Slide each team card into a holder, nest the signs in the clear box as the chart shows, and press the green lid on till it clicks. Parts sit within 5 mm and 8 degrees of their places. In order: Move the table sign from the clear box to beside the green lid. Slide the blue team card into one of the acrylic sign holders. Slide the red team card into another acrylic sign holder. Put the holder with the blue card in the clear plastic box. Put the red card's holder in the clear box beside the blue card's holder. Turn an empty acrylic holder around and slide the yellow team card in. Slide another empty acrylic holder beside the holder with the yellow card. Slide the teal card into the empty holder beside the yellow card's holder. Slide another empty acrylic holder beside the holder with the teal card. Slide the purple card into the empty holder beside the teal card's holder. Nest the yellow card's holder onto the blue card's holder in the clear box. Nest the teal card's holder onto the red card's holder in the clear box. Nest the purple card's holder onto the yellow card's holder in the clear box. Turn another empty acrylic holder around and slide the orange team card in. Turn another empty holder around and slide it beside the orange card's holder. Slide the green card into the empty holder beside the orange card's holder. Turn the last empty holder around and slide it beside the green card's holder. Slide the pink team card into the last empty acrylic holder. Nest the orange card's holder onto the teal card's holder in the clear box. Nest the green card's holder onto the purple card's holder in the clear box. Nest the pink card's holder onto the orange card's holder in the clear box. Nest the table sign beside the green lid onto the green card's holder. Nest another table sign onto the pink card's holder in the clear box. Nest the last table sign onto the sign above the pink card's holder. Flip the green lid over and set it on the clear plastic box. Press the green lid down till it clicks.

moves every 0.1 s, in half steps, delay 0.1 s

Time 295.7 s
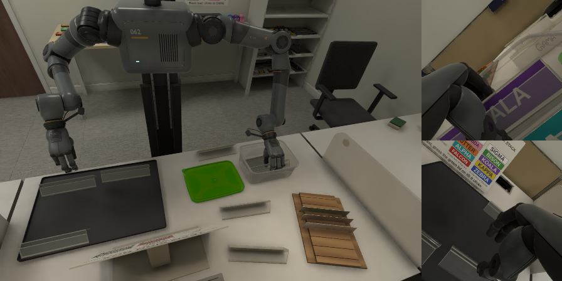C542 R381667393500600500535500406044t517517624i526577624m506577624r487540567e338612497 L581691416512591460479541589045t518505623i524443623m506445622r487446618e578582499

Lm500497500
Li500497500m500497500r500497500
Lt500501500r500496501
Lm500497500r500496501
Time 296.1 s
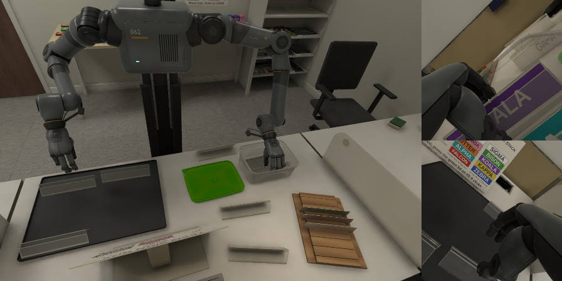C542 R382667393500600500535500406044t517517624i526577624m506577624r487540567e338612497 L581691416512591460479541589048t518505623i525439623m506441622r486442618e578582499

Li500498500r500496501
Lm500497500
hold
hold
